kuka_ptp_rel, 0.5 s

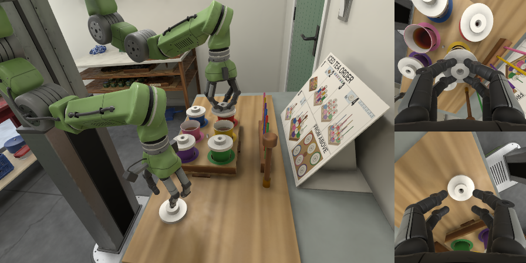R joints 10 -35 56 80 135 128 -25, 380 -250 93, -1 1 -100, -86 50 1, 46, tips 18 -31 146, 18 31 147, -18 31 146, -18 -32 146. L joints -20 -8 65 53 54 -141 -79, 493 47 189, 1 1 -100, 90 44 1, 11, tips 19 13 146, 18 -14 145, -18 -14 145, -18 14 145. Torso joints 815. Base. Camera 579 -597 524, -23 80 -55, 97 20 -12

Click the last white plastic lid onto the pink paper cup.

R: PTP_REL {A1 0.48, A2 0.61, A3 -3.17, A4 0.00, A5 2.55, A6 -4.29, A7 2.08}
R: GRIP(46.4)
L: PTP_REL {A1 -0.52, A2 -0.17, A3 0.18, A4 -0.03, A5 -0.06, A6 0.05, A7 0.47}
L: GRIP(0.0)
